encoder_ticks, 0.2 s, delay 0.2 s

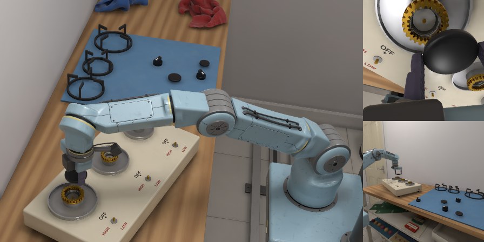R joints -24 58 -11 41 -20 98 -53, 707 246 155, 1 0 -100, 65 -76 1, 58. Torso joints 508. Base. Camera 423 1274 1252, 3 -77 -64, -99 -12 9
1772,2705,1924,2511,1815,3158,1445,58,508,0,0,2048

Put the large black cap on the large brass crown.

1772,2704,1923,2511,1815,3158,1446,54,508,0,33,2049
